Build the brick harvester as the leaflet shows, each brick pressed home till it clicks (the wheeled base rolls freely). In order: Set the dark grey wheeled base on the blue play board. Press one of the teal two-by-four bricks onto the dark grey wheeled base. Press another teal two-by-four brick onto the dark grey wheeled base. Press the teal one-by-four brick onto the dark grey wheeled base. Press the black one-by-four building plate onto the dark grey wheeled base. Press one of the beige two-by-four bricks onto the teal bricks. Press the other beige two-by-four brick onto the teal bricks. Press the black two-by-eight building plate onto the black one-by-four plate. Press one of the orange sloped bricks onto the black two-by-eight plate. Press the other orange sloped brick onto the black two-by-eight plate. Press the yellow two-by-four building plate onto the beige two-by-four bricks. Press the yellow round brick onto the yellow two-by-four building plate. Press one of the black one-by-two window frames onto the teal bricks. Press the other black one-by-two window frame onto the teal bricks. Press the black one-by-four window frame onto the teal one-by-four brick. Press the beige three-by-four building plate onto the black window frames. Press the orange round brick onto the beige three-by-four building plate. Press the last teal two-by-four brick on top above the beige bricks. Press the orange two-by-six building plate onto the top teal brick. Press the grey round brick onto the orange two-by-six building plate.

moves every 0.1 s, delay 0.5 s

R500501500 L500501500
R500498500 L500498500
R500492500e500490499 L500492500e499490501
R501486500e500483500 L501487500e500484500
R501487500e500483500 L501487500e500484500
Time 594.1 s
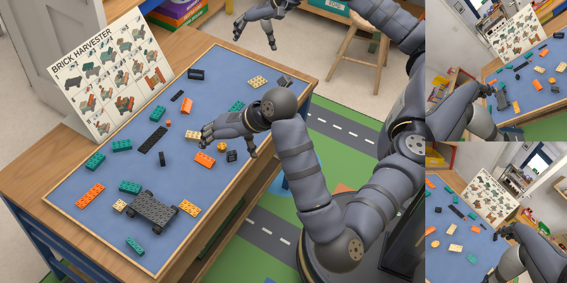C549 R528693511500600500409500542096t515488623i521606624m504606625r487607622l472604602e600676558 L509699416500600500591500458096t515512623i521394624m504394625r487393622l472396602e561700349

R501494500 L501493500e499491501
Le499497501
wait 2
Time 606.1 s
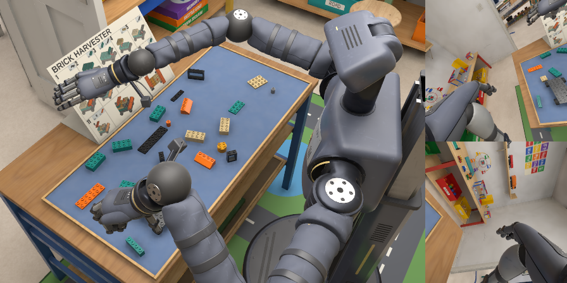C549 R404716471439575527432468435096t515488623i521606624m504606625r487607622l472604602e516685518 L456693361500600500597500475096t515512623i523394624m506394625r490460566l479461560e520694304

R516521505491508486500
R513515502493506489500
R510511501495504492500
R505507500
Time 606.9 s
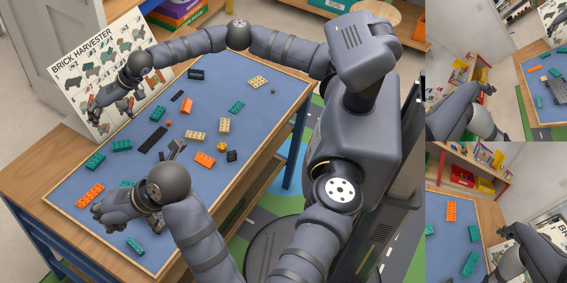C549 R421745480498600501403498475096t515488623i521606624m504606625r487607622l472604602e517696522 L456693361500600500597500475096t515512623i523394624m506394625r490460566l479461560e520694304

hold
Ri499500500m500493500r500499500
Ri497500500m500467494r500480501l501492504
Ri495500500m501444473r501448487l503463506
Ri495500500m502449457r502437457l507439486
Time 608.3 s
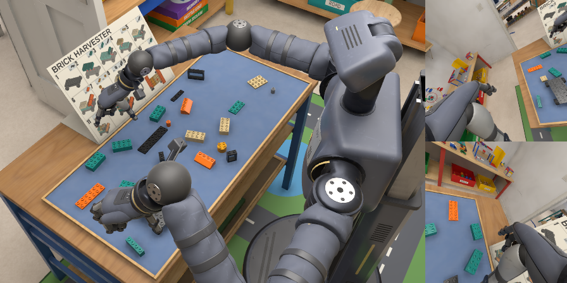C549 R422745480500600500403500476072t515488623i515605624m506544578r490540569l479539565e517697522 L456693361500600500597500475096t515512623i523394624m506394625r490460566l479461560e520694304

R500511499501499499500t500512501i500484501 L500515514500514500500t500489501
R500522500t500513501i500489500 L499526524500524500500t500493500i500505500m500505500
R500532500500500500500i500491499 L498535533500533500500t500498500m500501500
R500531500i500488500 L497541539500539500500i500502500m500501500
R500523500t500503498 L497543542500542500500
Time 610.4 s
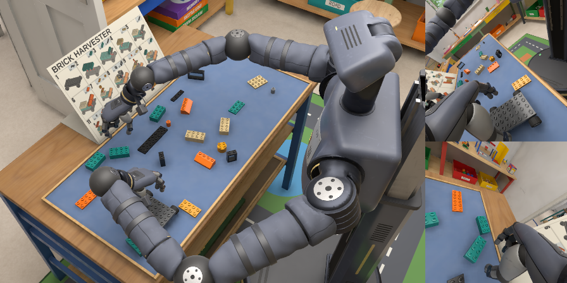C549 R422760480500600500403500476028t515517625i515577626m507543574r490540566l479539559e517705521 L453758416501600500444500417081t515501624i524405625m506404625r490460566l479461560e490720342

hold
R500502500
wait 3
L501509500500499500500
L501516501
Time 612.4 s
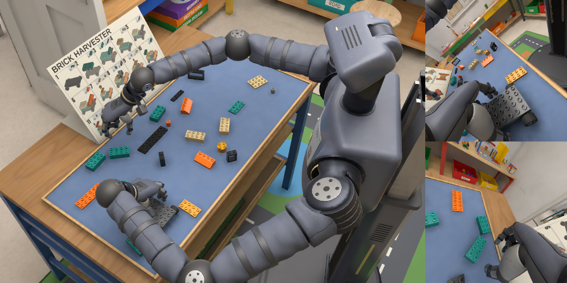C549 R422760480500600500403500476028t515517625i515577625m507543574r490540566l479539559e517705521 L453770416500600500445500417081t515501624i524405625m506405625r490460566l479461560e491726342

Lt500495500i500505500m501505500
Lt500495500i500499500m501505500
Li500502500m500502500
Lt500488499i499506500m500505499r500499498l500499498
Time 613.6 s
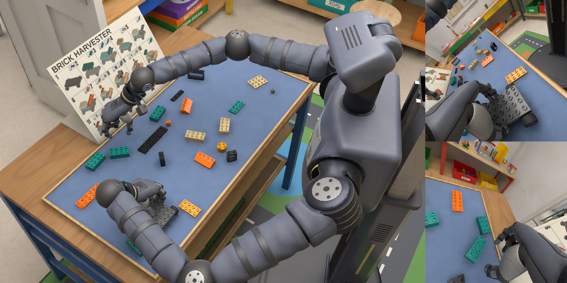C549 R422760480500600500403500476028t515517625i515577625m507543574r490540566l479539559e517705521 L453770416500600500445500417058t515489624i524416625m506415625r490460562l479460556e491726342

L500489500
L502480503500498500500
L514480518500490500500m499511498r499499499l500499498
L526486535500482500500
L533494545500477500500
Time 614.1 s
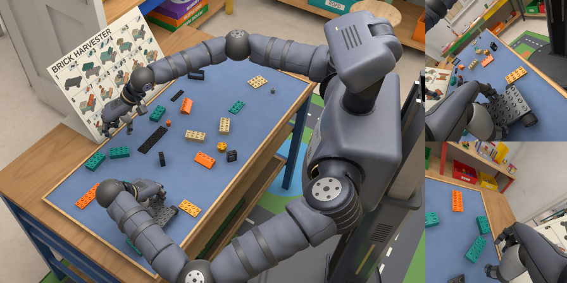C549 R422760480500600500403500476028t515517625i515577625m507543574r490540566l479539559e517705521 L453770416500600500445500417058t515489624i524416625m506415625r490460559l479460554e491726342

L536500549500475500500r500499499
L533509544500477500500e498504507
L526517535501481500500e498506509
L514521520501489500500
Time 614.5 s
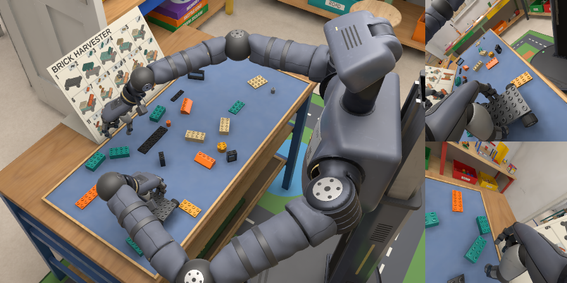C549 R422760480500600500403500476028t515517625i515577625m507543574r490540566l479539559e517705521 L455763419500600500451500413058t515489624i524416625m506415625r490459557l478459552e491723341

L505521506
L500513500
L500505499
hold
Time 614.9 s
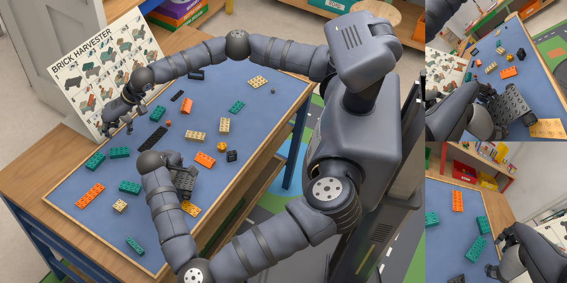C549 R422760480500600500403500476028t515517625i515577625m507543574r490540566l479539559e517705521 L470763439500600499484499401058t515489624i523416625m506415625r490458556l478458551e491725343

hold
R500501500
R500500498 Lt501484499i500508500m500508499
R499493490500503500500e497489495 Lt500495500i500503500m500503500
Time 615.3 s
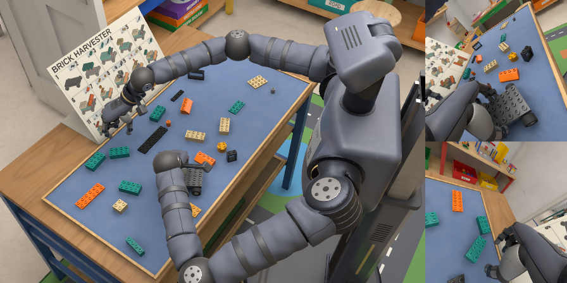C549 R422760480500600500403500476028t515517625i515577625m507543574r490540566l479539559e517705521 L474770445500600500493500400058t515489624i523416625m506416625r490458556l478458551e491728345

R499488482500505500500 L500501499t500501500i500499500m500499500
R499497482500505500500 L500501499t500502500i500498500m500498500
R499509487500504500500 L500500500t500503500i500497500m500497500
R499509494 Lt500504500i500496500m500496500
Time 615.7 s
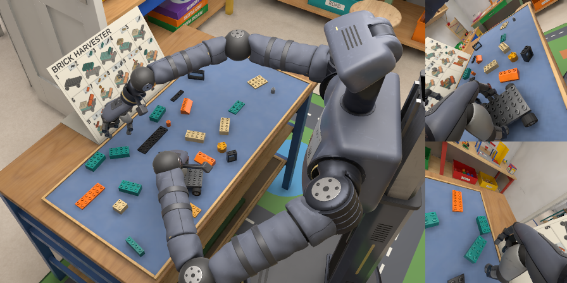C549 R422760480500600500403500476028t515517625i515577625m507543574r490540566l479539559e517705521 L474770444500600500493500400058t515489624i523416625m506415625r490458556l478458551e491728345

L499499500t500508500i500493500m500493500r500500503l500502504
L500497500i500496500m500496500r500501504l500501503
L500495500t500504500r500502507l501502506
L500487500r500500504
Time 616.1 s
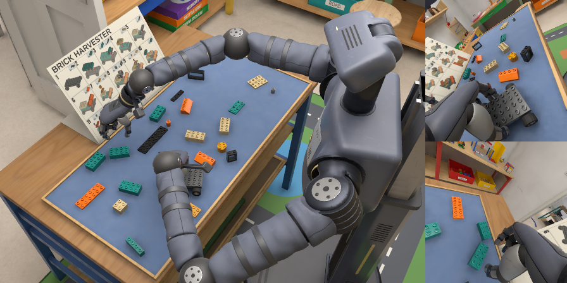C549 R422757474500600500402500481028t515517625i515577625m507543574r490540566l479539559e515702518 L474770444500600500493500400062t515491624i523414625m506413625r490458556l478458551e491728345

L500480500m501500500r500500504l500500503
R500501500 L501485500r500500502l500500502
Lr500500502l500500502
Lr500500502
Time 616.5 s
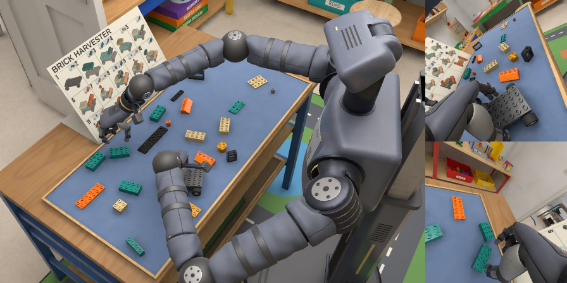C549 R421759473500600500401500483028t515517625i515577625m507543574r490540566l479539559e515703517 L474769444500600500493500400075t515498624i524407625m506407625r490458558l478460553e491728345

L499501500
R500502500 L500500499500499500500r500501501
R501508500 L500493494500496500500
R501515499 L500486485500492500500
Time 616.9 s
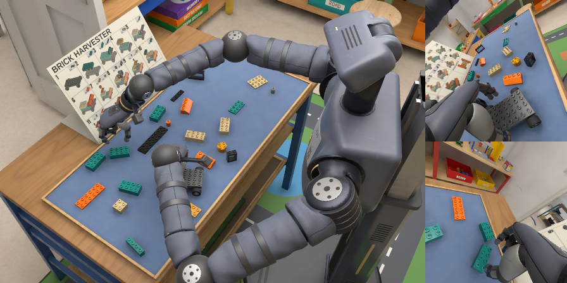C549 R421759473500600500401500483028t515517625i515577625m507543574r490540566l479539559e515703517 L474762444500600500493500400076t515499624i524408625m506407625r490459564l478460558e490725345

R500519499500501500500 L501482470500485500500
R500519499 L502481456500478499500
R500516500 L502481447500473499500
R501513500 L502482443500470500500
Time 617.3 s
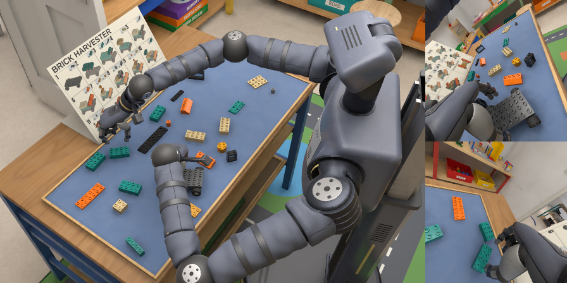C549 R421760473500600500401500483028t515517625i515577625m507543574r490540566l479539559e515703517 L474762444500600500494500400076t515499624i524408625m507407625r490459566l478461559e490725345

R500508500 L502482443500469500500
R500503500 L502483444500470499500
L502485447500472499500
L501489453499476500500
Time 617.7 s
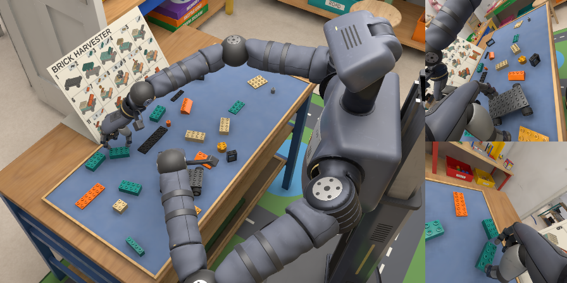C549 R421767472500600500401500484028t515517625i515577625m507543574r490540566l479539559e515707516 L474754432500600500516500401076t515499624i524408625m507407625r490460566l478461559e495721332

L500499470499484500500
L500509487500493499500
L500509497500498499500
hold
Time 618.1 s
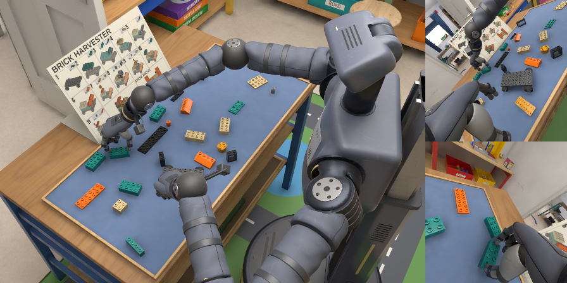C549 R421770472500600500401500484028t515517625i515577625m507543574r490540566l479539559e515709515 L475746406500600501559501419076t515499624i524408625m507407625r490460566l478461559e512712310

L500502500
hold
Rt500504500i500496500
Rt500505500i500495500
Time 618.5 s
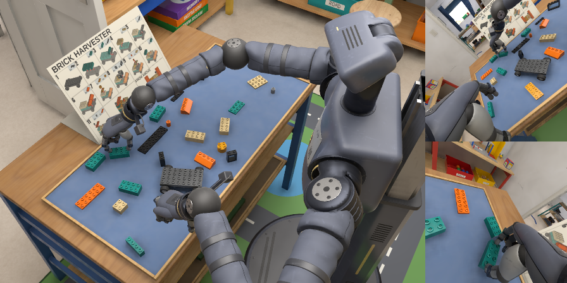C549 R421770472500600500401500484028t515517625i515577625m507543574r490540566l479539559e515709515 L475744392500600501577500436076t515499624i524408625m507407625r490460566l478461559e524706302

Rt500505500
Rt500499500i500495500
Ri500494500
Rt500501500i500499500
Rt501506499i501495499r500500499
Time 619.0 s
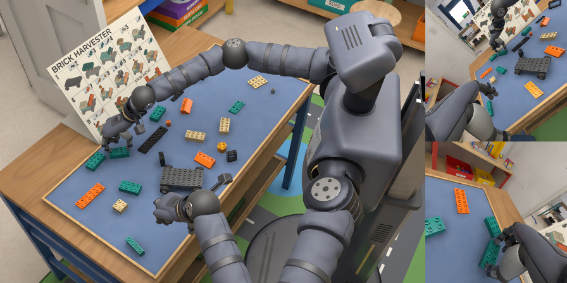C549 R421770472500600500401500484026t515518625i515576625m507543574r490540566l479539559e515709515 L475745392500600501577500437076t515499624i524408625m507407625r490460566l478461559e524706302

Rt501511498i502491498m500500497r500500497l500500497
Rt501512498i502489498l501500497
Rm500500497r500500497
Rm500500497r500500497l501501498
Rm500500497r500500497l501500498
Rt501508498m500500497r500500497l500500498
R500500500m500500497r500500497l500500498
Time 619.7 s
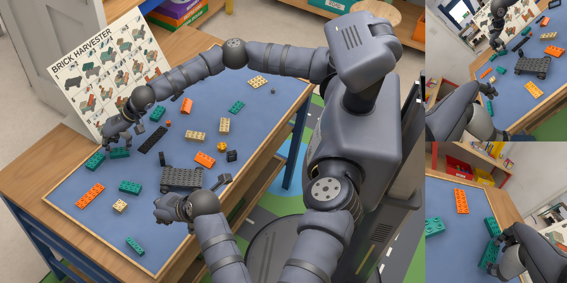C549 R421770473500600500401500484021t515523624i515573625m507543573r490540565l478539559e515709515 L475745392500600501577500437076t515499624i524408625m507407625r490460566l478461559e524706302

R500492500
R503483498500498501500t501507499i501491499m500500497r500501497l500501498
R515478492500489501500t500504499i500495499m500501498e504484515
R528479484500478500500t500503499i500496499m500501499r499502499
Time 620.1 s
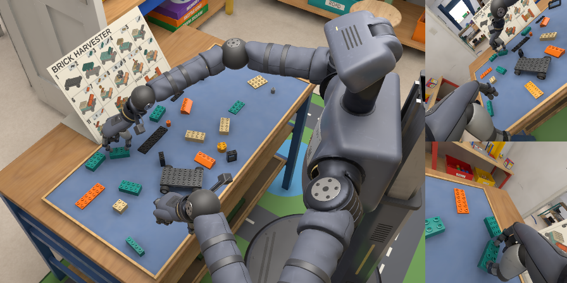C549 R421770473500600500401500484020t515523624i515573625m507543569r490540562l479540555e515709515 L475745392500600501577500437076t515499624i524408625m507407625r490460566l478461559e524706302

R540485477500469499500m500501501r499501501l500500501
R547491473500463499500t501505499i501495499
R549494471500461500500t501506499i501494499
R550493471499461500500t501508499i501493499m500500499r500501499l500500499e508505512
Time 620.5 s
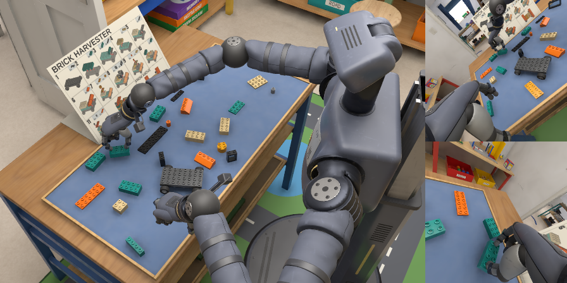C549 R422766472500600500402500483020t515522624i515572625m507543566r490540559l479540553e515707517 L475745392501600501577500437076t515499624i524408625m507407625r490460566l478461559e524706302

R550493471499461499500i501492499r500501498l500501498e504502506
R549494471500461499500t501510498i501491498m500500498
R545496473500464499500r500501498
R538500477499470499500
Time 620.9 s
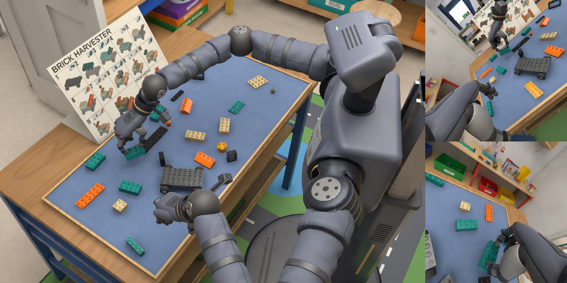C549 R438759463500600501418500443022t515522624i515572625m507545565r490541558l478541553e520705526 L475745392500600501577500437076t515499624i524408625m507407625r490460566l478461559e524706302

R522508487499482499500
R507515495t500508499i501492499
R501512499t500507499i501493499
R500505500t500503500i500496500m500500501r500500501
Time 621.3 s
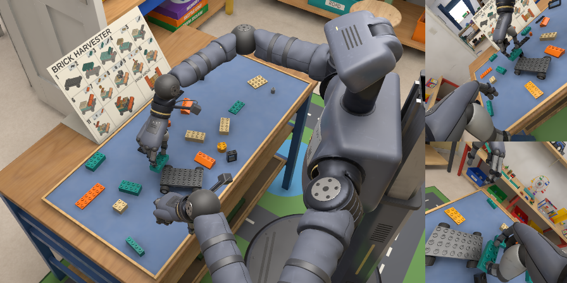C549 R460755450499600500463500407021t515522624i515572625m507545564r490542557l478542552e522707530 L475745392501600501577500437076t515499624i524408625m507407625r490460566l478461559e524706302

Rm500500502r500499502l501499502
Rm500500503r500499503
Rl501499502
R500502501501499499500
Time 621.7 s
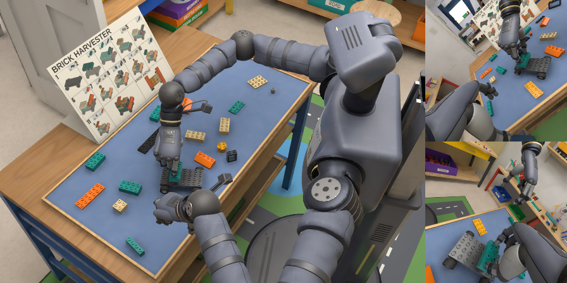C549 R470758444500600500491500400021t515522624i515572625m507545563r490543556l478542551e521711528 L475745392500600501577500437076t515499624i524408625m507407625r490460566l478461559e524706302

R500503502
R500503502
R500503501
hold
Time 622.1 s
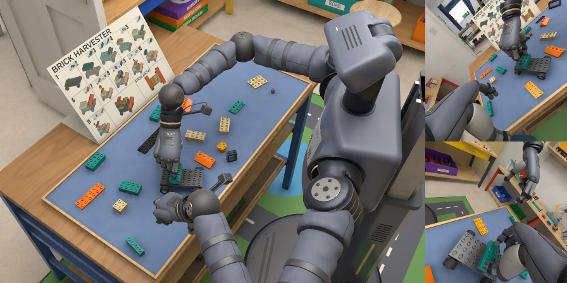C549 R470759444500600500491499400021t515522624i515572626m507545565r490542558l478541553e521712528 L475745392500600501577500437076t515499624i524408625m507407625r490460566l478461559e524706302

R500502500
R501503501
Rm500499501r500500501l500500501
R500503501
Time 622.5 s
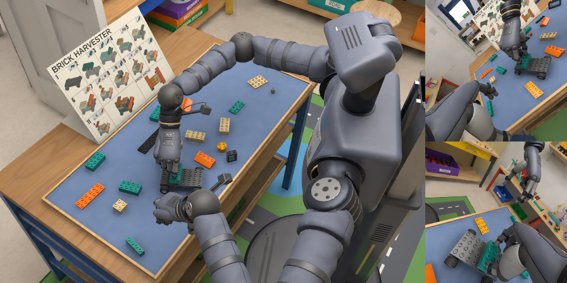C549 R470759445501600500492500400021t515522624i515572626m507545566r490542559l479540554e521712527 L475745392500600501577500437076t515499624i524408625m507407625r490460566l478461559e524706302

R500503500
R500503499
R500503498t500505499i501496499
R500503498t500506499i501495499m500500499r500500499l501500499
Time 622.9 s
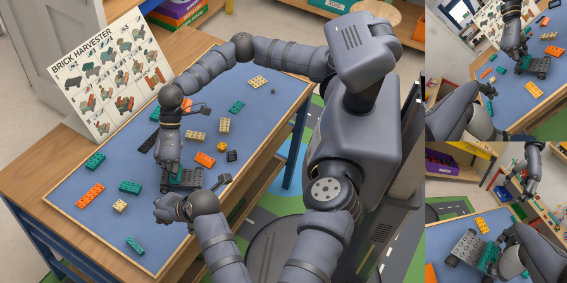C549 R470760445501600500492500400021t515522624i515572626m507545566r490542559l479540554e521712527 L475745392500600501577500437076t515499624i524408625m507407625r490460566l478461559e524706302

Rt501508499i501494499m500501498r500500498
R500503500t500507499i500496499l500501498
R500504501i501495499
R500507501t501509498i501493498m500500498r500501498
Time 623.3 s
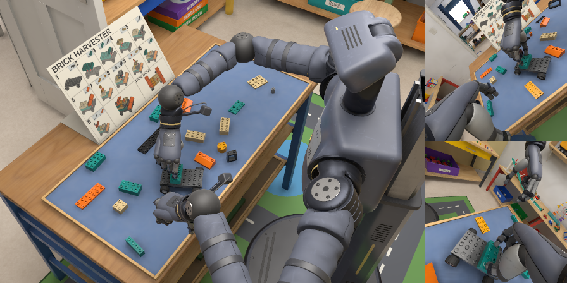C549 R470760445501600500492500400021t515521624i515571626m507544567r490542560l478540555e521712527 L475745392500600501577500437076t515499624i524408625m507407625r490460566l478461559e524706302

R500510501t501510498i501492498l500500499
R500512501r500501498
R500515501m500501499l500500499e500501500
R500517501
